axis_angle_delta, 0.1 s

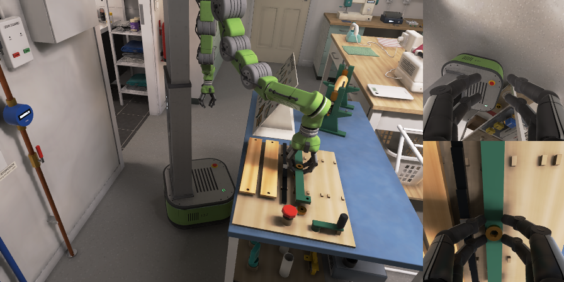R 240 -710 905, 0 1 -100, 91 -42 0, 21, tips 19 -17 146, 18 19 146, -18 19 146, -18 -18 146. L 135 387 605, -6 -20 -98, 98 19 -10, 40, tips 18 28 147, 18 -27 147, -18 -27 147, -18 27 147. Base. Camera -276 -1438 1574, 20 80 -56, 97 -22 3

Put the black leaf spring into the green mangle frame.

right position: 1.8 0.2 0.6; rotation: -1.00 -0.03 -0.04 0.2; gripper: 0.6; thumb: 0.0 4.0 -2.6; index: 0.0 -5.2 -4.0; middle: 0.0 -5.2 -4.0; ring: 0.0 5.0 -3.9
left position: 0.0 0.0 0.0; rotation: -0.98 0.19 -0.01 0.1; gripper: 4.0; thumb: 0.0 0.0 0.0; index: 0.0 0.0 0.0; middle: 0.0 0.0 0.0; ring: 0.0 0.0 0.0
base: 0.0 0.0 0.0
